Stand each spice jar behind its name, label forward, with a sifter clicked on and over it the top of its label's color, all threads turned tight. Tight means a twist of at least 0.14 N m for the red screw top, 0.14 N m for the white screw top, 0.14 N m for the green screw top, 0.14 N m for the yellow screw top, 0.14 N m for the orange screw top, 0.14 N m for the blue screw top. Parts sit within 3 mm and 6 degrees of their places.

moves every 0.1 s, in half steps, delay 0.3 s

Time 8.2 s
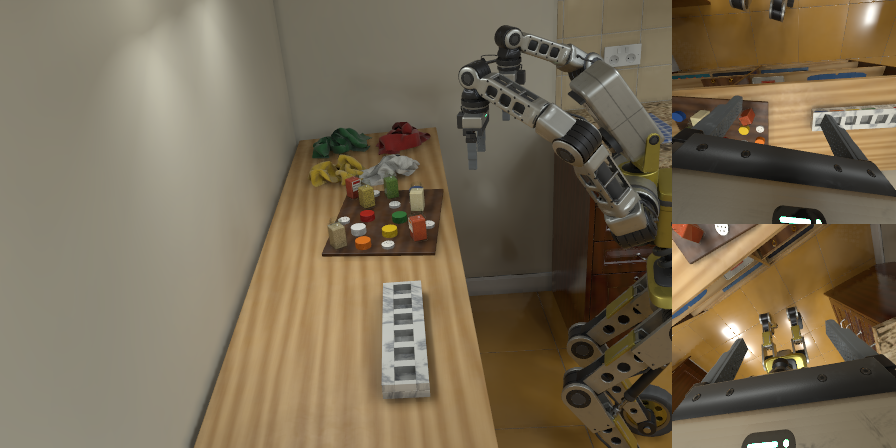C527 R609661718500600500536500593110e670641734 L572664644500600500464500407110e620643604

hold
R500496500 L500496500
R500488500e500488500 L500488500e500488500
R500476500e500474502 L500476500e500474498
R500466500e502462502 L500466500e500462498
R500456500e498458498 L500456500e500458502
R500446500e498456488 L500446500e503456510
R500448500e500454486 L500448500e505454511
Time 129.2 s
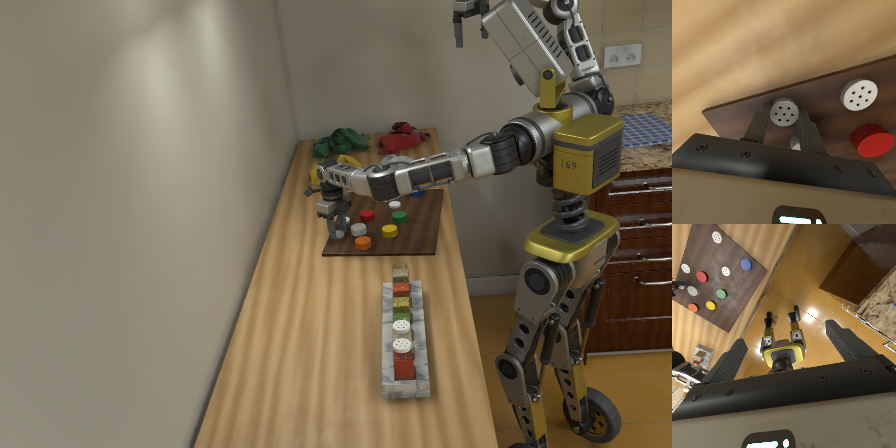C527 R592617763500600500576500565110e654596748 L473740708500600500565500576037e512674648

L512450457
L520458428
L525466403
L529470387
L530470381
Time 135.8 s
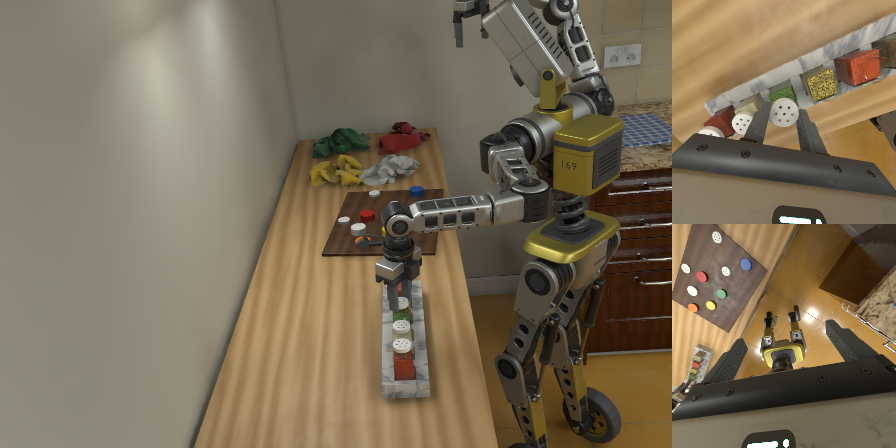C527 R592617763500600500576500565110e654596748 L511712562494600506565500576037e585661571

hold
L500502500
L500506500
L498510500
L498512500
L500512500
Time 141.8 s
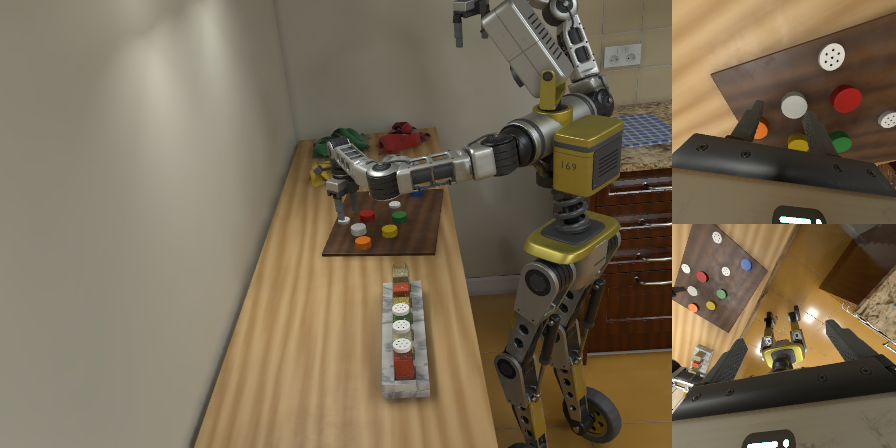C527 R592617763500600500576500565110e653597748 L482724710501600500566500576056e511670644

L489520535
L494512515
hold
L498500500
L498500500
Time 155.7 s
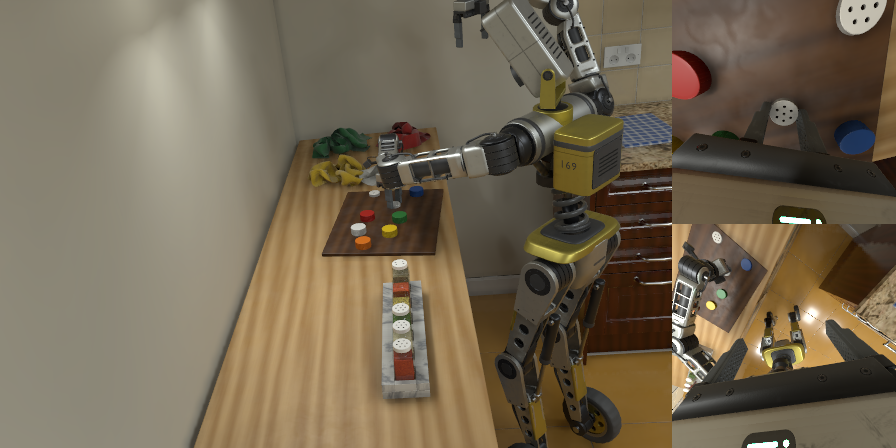C527 R592617763500600500576500565110e654597748 L521739749500600500565500576037e520679677

L480462410
L477472390
L478476380
L480476378
L482476378
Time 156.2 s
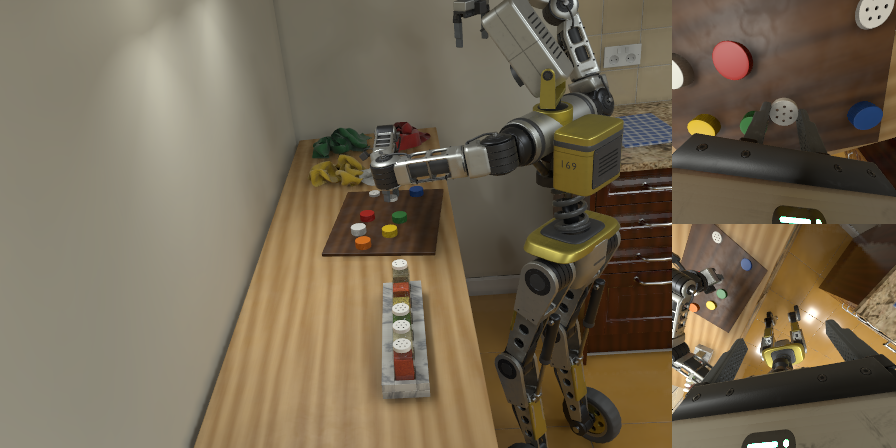C527 R592617763500600500576500565110e654597748 L518728736500600500565500576037e514674664

L484476377
L486476377
L488476377
L489476375
L491478376
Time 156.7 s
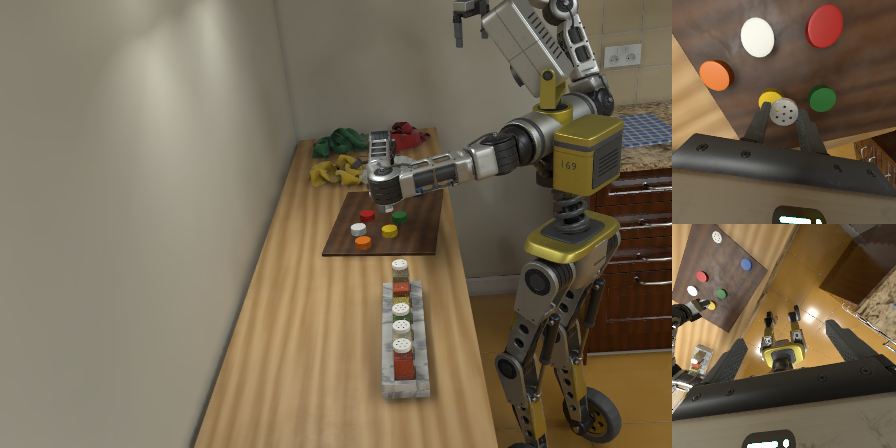C527 R592617763500600500576500565110e654597748 L512721703500600501565500576037e512670631

L495478376
L497476376
L497476376
L499476377e596480420
L503478377e600488431
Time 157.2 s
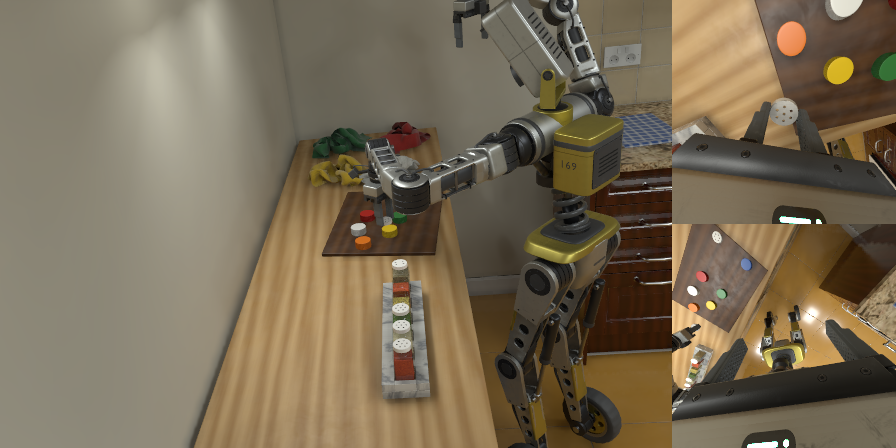C527 R592617763500600500576500565110e654597748 L510714670500600500565500576037e527662599

L503480377e601488443
L505486376e601490453
L507494376e598492465
L509498378e590498474
L510500382
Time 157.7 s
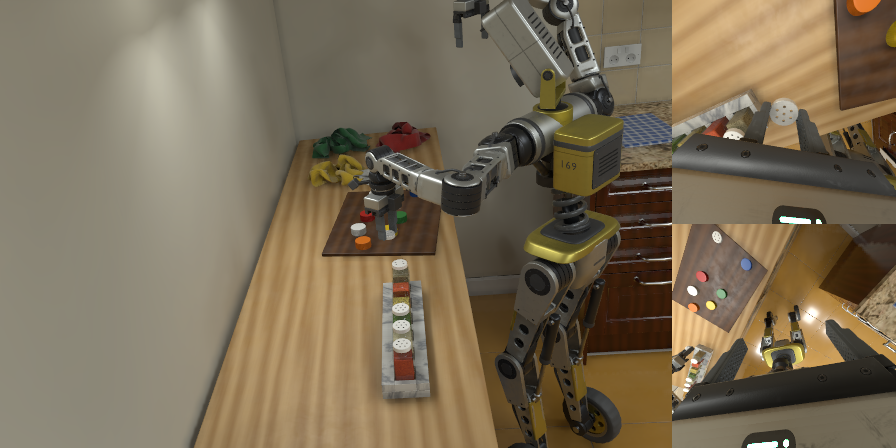C527 R592617763500600500576500565110e654596748 L510708636500600501566500576037e553656578

L510502398
L509506416
L506510440
L503514460
L501510480
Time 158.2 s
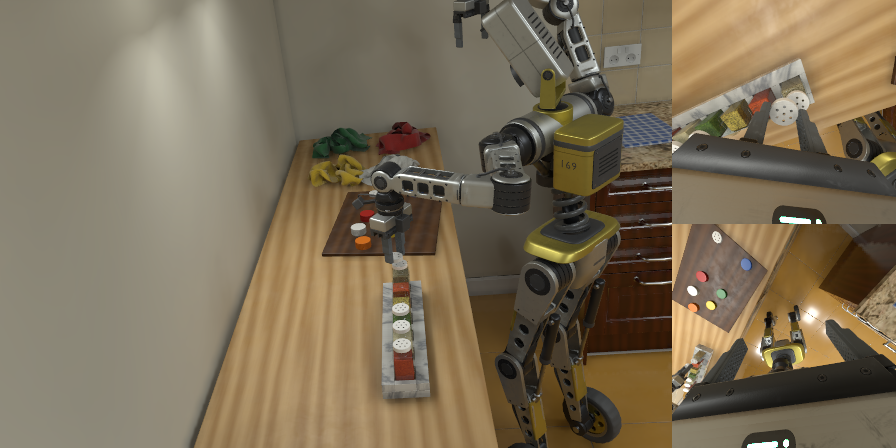C527 R592617763500600500576500565110e654596748 L512707604500600501565499576037e577655572

hold
hold
hold
L500502502
L500506502e498506500
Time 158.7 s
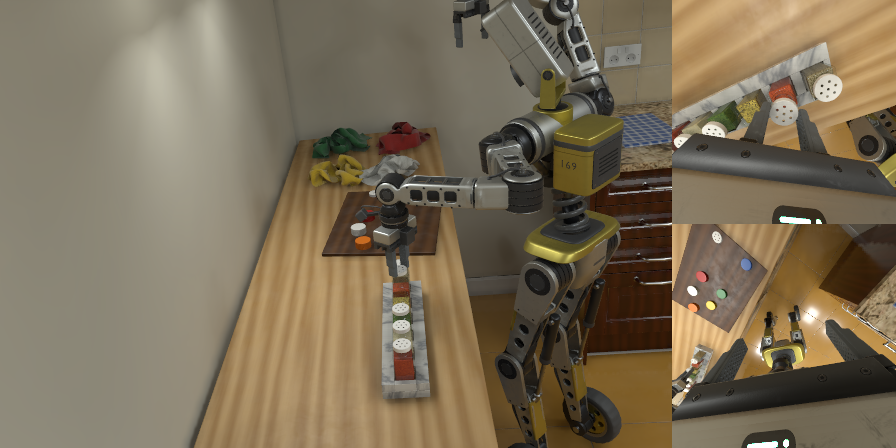C527 R592617763500600500576500565110e654596748 L513710595500600500565500576037e582655571

L500508502e498508500
L500510500e498508500
L500510500
L500510500
L500510500
L500510500
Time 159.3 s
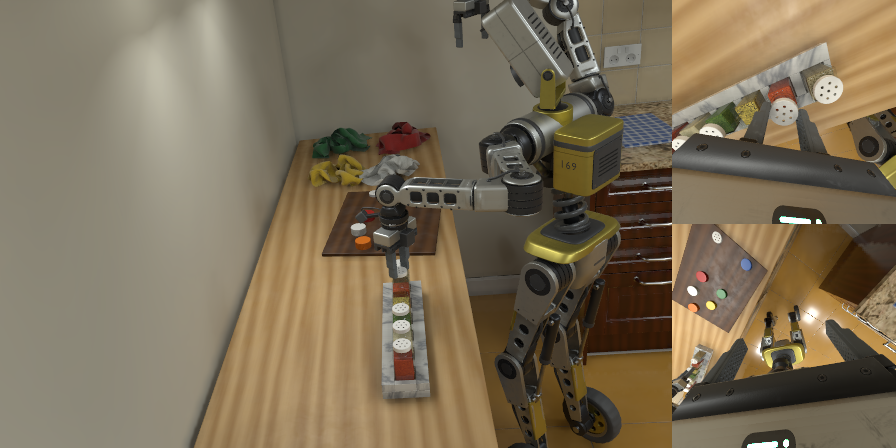C527 R592617763500600500576500565110e654596748 L513711595500600500565500576037e581656571

L500510500
L500510500
L500512500
L500516500
L500500500
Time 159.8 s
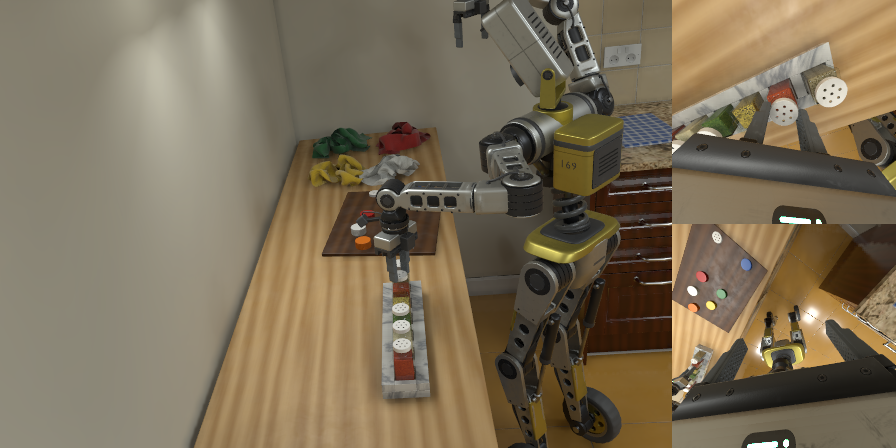C527 R592617763500600500576500565110e654596748 L513714595500600500565500576037e581657571

hold
hold
L500500500
hold
hold
